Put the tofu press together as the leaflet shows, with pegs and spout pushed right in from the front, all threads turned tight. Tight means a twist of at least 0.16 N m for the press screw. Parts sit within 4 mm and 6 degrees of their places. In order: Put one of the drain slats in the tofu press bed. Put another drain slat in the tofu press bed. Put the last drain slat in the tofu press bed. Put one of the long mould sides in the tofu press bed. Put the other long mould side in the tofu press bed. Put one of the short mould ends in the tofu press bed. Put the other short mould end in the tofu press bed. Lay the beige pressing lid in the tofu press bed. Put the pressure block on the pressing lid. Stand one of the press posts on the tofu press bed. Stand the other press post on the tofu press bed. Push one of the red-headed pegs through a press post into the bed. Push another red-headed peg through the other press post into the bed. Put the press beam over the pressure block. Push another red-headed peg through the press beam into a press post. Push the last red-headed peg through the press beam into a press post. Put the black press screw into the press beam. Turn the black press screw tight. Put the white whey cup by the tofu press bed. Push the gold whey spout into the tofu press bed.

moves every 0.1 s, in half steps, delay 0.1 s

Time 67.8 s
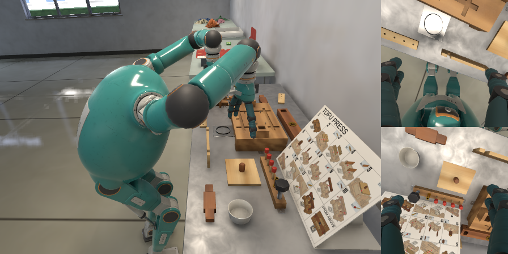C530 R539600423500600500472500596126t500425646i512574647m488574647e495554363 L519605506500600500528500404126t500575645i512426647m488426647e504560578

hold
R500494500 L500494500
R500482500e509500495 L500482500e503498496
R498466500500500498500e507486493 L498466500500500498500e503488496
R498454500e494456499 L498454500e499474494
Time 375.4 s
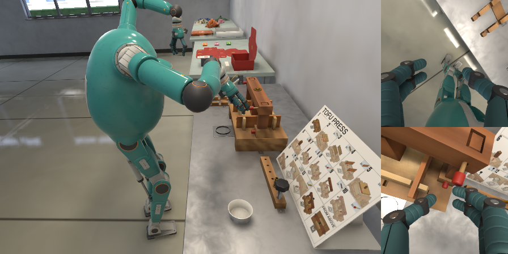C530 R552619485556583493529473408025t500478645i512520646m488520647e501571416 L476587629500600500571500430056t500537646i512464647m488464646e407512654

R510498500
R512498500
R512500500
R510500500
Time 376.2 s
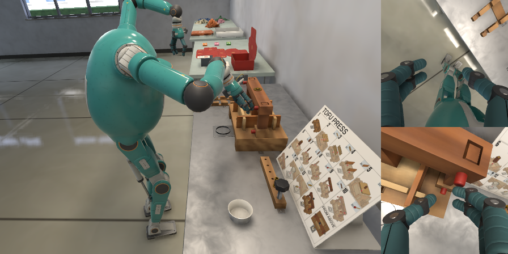C530 R556619485556583494530473408025t500478645i512520646m488520647e502572417 L476587629500600500571500430056t500537646i512464647m488464646e407512654

hold
hold
R480500501i500501501
R460500497500498500500
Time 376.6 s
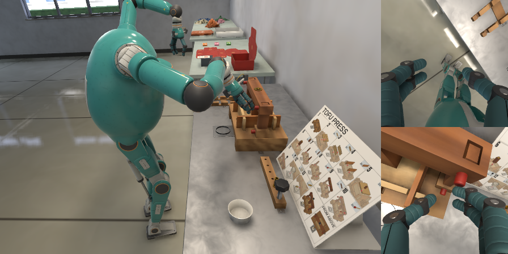C530 R555618485556582494529473408025t500478645i512521646m488520647e502572417 L476587629500600500571500430056t500537646i512464647m488464646e407512654

R461502481495488503500
R473506465488476508500t500496500i500504500m500505500 L500500500
R495508446482466513500t500487500i500512500m500513500e462442461
R513508433477458516500t500483500i500516500m500517500
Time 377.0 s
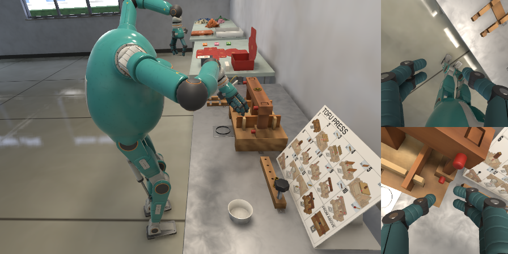C530 R549620478552585496545468417034t500474645i512525647m488525647e495564410 L476587629500600500571500430056t500537646i512464647m488464646e407513654

R520508426477454516500
R522508427477452516500
R523510425477452516500
R520510426479452515500
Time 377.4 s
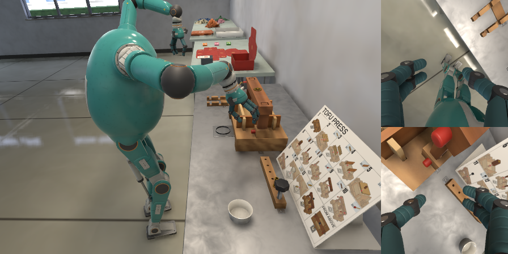C530 R554622461542591497575463445059t500461645i512537647m488537647e487552404 L476587629500600500571500430056t500537646i512464647m488464646e407513654

R520508426479450515500
R523508425479448515500
R523510425481448515500
R521510424483448515500
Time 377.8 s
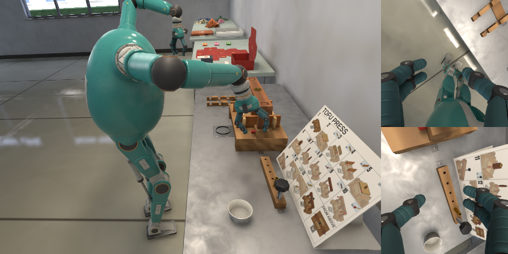C530 R558624445532595497593468482060t500461645i512537647m488538647e482547402 L476587629500600500571500430056t500537646i512464647m488464646e407513654

R523510425486448514500
R523510425488446514500
R520510426489446514500
R520510426489446514500
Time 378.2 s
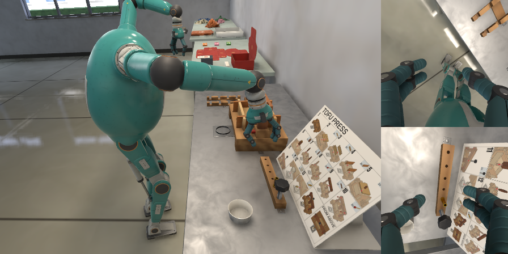C530 R562626428521598500595480523060t500461645i512537647m488538647e483548402 L476587629500600500571500430056t500537646i512464647m488464646e407513654

R523510425492446513500
R523510425494444513500
R523510423494444513500
R523510423494446511500
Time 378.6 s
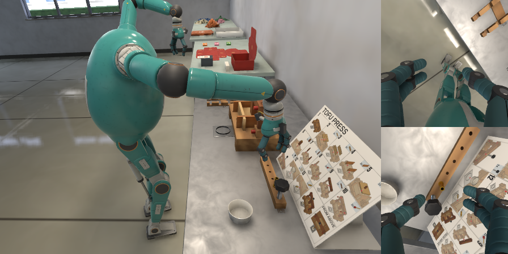C530 R566629411509600502579492560060t500461645i512537647m488538647e488555404 L476587629500600500571500430056t500537646i512464647m488464646e407513654

R522514429494448511500
R519520436494454511500
R511532457495470507500
R506540477497484504500
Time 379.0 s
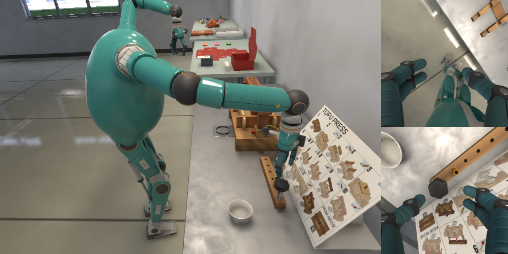C530 R570633398500600501557499582060t500461645i512537647m488538647e496563410 L476587629500600500571500430056t500537646i512464647m488464646e407513654

R504528490
R503508496498498500500
hold
hold
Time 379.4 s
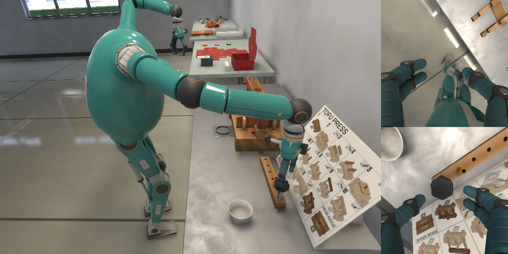C530 R570637397500600500554500584060t500461645i512537647m488538647e498565412 L476587629500600500571500430056t500537646i512464647m488464646e407513654

R496514497e496496497
R493528495e494502497
R494534497
R496534497
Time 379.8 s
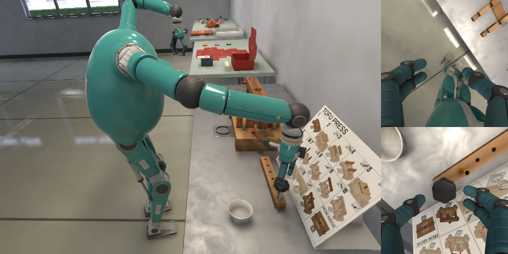C530 R569641396500600500554500584060t500461645i512537647m488538647e497566411 L476587629500600500571500430056t500537646i512464647m488464646e407513654

R498532500
R500524500
R500512500
hold
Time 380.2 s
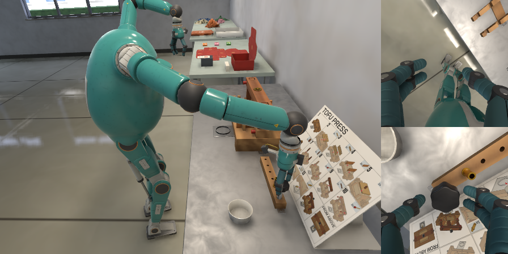C530 R569647396500600500554500584060t500461645i512537647m488538647e498569412 L476587629500600500571500430056t500537646i512464647m488464646e407513654

hold
Rt500504500i500496500m500496500
Rt500512500i500488500m500488500
Rt500512500i500488500m500488500
Rt500512500i500489500m500488500
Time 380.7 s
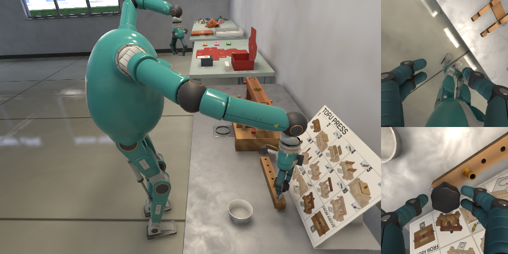C530 R569647396500600500554500584042t500470646i512529647m488529647e498569412 L476587629500600500571500430056t500537646i512464647m488464646e407513654

Rt500504499i500497499m500497499
Rt500512496i500491497m500491497
Rt500521492i500484495m500485495
Rt500522492i500483495m500483495
Rt500524491i500480494m500481494
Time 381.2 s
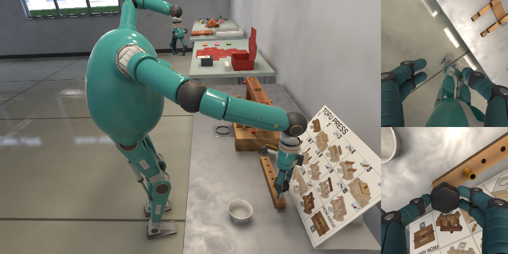C530 R569647396500600500554500584038t500472645i512527647m488528647e498569412 L476587629500600500571500430056t500537646i512464647m488464646e407513654

hold
Rt500523492
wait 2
R500482500
R500462500500498500500
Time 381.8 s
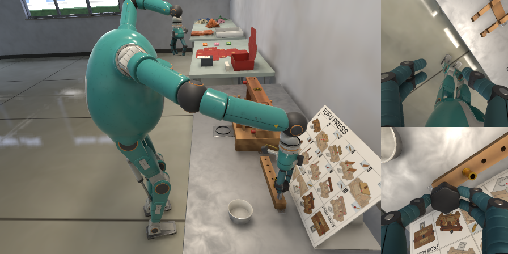C530 R569646396500600500554500584038t500472645i512527647m488527646e498569412 L476587629500600500571500430056t500537646i512464647m488464646e407513654

R500450500
R499446506500496500500
R500432526500486500500
R502422549500472500500
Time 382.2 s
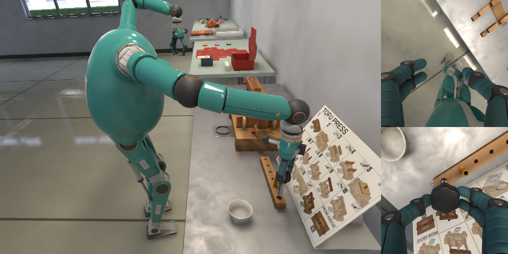C530 R569633399500600500549500587038t500472645i512527647m488527646e496562409 L476587629500600500571500430056t500537646i512464647m488464646e407513654

R503420567500462500500
R501426577500456500500
R503428580500454500500
R505428580500454500500
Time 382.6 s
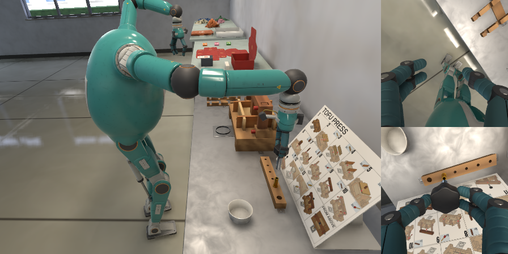C530 R570616415500600500520500598038t500472645i512527647m488527646e495555409 L476587629500600500571500430056t500537646i512464647m488464646e407513654

R505430582500454500500e514476514
R502434584500454500500
R502436585500454500500
R504442588500454500500
